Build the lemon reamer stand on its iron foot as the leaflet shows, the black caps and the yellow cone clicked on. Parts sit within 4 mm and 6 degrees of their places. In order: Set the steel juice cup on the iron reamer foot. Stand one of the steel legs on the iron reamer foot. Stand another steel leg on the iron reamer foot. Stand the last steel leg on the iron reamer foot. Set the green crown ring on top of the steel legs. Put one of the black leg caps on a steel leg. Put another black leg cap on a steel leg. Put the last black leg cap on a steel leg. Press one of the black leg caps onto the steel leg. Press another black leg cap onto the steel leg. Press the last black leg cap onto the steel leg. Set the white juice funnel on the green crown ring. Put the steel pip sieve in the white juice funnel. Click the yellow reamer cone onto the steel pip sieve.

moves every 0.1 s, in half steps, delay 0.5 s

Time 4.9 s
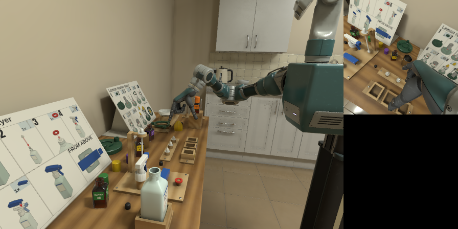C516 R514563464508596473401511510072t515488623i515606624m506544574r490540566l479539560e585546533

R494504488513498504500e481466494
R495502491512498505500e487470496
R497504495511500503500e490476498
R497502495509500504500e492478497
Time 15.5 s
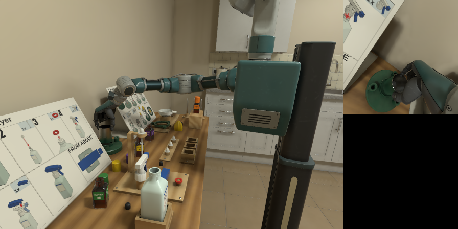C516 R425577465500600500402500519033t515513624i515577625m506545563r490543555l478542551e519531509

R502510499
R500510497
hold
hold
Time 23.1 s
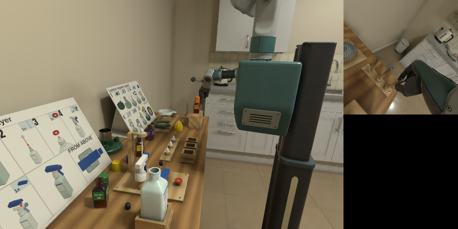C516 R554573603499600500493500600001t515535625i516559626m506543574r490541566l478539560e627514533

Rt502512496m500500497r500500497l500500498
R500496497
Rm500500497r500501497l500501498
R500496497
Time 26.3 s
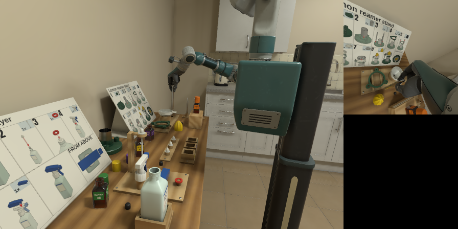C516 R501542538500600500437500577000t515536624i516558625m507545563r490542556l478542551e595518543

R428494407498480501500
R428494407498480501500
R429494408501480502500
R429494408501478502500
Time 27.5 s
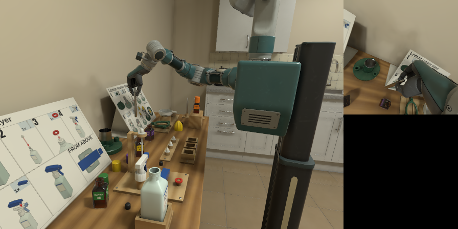C516 R456540482500600499409500541000t516536624i516558625m507545563r490543556l478542551e537521528

R446562430500480503500e472470466
R461578449500480503500
R480578475500484503500
R494572487498488501500
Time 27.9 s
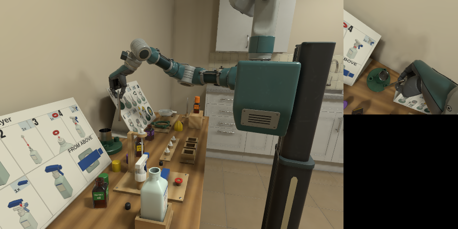C516 R441540464501600500404501527000t516536624i516558625m507545563r490543556l478542551e522520515

R497548497500494500500
R502524499
R503508497
R503502497
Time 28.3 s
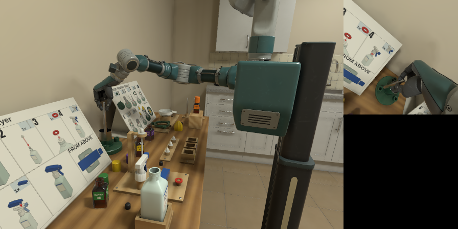C516 R431552451500600500401500513000t516536624i516558625m507545563r490543556l478542551e515518506

hold
hold
hold
hold
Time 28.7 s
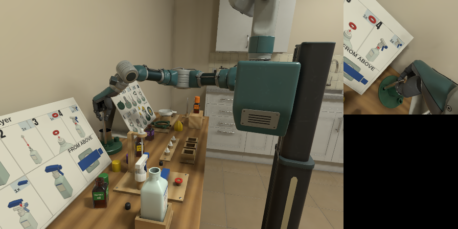C516 R430561451500600500400500509000t516536624i516558625m507545563r490543556l478542551e515524506

hold
hold
R502500496
hold
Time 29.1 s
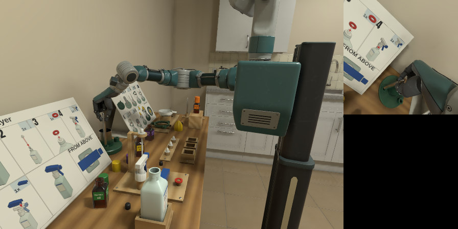C516 R430562451500600500400500509000t516536624i516558625m507545563r490543556l478542551e515524506

hold
Rt501512496
hold
R504502499503500503500
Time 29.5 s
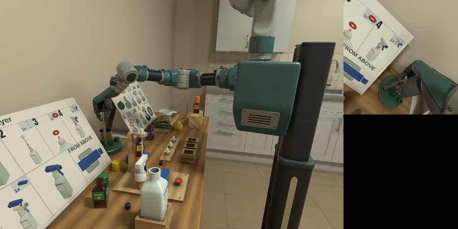C516 R430562451500600500400500509000t516536624i516558625m507545563r490543556l478542551e515524506

R504506499504498505500
R504510499
R502510499501500502500
R502512499
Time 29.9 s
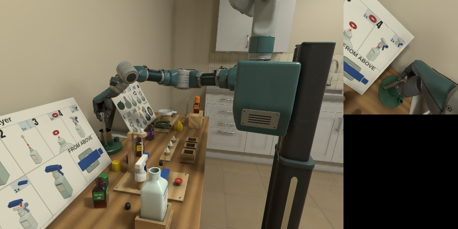C516 R430562450500600500400500509000t516536624i516558625m507545563r490543556l478542551e515524506

R502510499
R502510499
R502510496
R502510496
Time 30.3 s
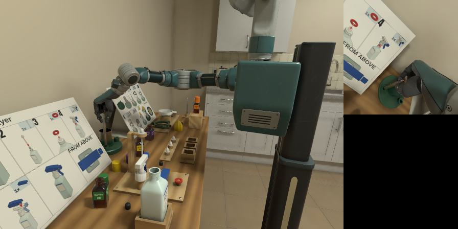C516 R431563451498600502400498508000t516536624i516558625m507545563r490543556l478542551e516525507

R500508497
R502508499
R502510499
R503510497
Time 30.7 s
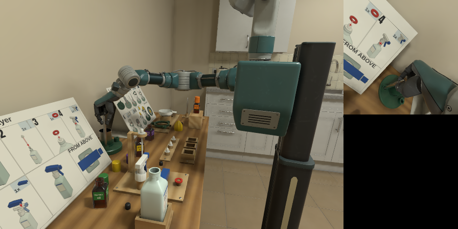C516 R431566451498600502400498509000t516536624i516558625m507545563r490543556l478542551e516526507

R500510497
hold
hold
R502500499
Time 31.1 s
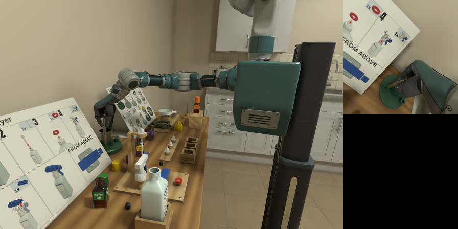C516 R431568451498600502400498509000t516536624i516558625m507545563r490543556l478542551e516528507

hold
hold
R502500496
hold
hold
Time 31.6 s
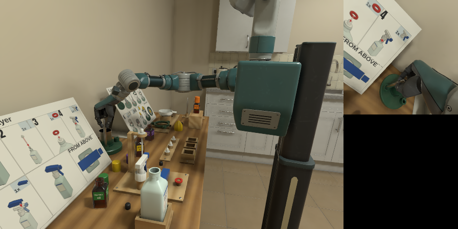C516 R430569451497600502400497509000t516536624i516558625m507545563r490543556l478542551e517529507

R503500497t500508498i501492498
R503498497t500502500i500498500
Rt500499500i500501500
R502498499t500499500
Rt501498499i500502499
Rt501498500i500502500
Rt500493500i499507500m500500502r500499502l500499501
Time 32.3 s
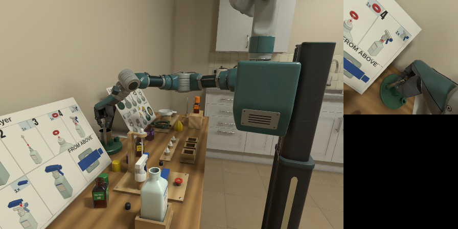C516 R431569451498600502400497509000t516536624i516558625m507545563r490543556l478542551e516528507

Rt499493500m500497504r500497503l500500503
R500498497t499494500m500499507r500499505l500499503
Ri500502500m500500504r500499503l501498506
R500494497i500501500m500500503r500500502
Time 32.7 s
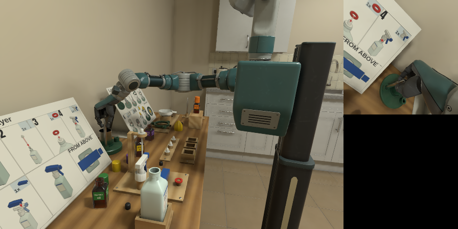C516 R431569451498600502400498509003t515534624i516560625m507545563r490543556l478542551e517528507

R502470496m500500502r500499505l500500503
R503444497m500500502l500500502
R508426507500504500500m500500502r500500504
R519428523500508500500m500500502
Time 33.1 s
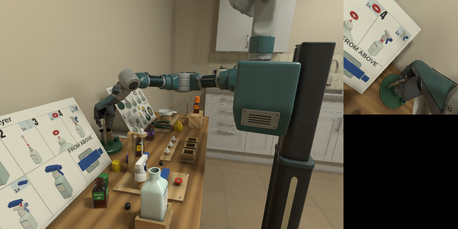C516 R431569451498600502400498509012t515527624i515567625m507543567r490541559l478541553e517528507

R539448551500514500500m500500502r500500501l501500501
R559472576500520500500m500500502e551486564
R568490591499524498500
R571496594499524498500m499501502
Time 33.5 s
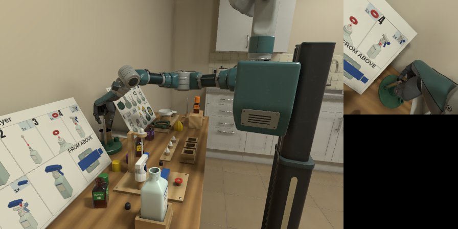C516 R431563451498600502400497509014t515526624i515568625m507543570r490540564l478540558e516526507

R570502593499524498500
R570502593500522500500m500501501
R570500593502522499500e582500557
R571500594500524497500e581492550
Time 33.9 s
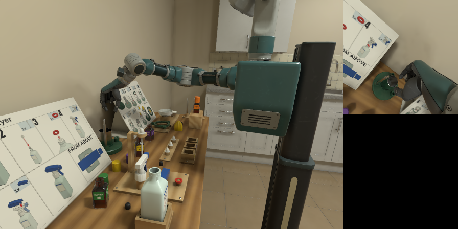C516 R438553461497600502402497518014t515526624i515568625m507543573r490540566l479539560e522521514

R570500593499524498500
R570502593499524498500
R570500593502522499500
R570500593502522499500
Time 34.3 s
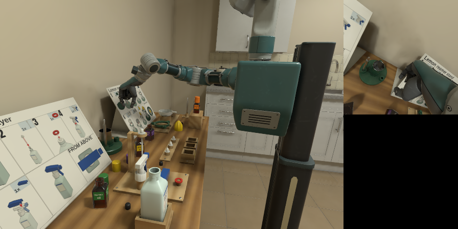C516 R452552481497600501406497534015t515526624i515568625m506543574r490540566l479539560e536522528

R570498593500524500500
R570500593499524498500e592490518
R570500593499524498500
R568498594500522500500
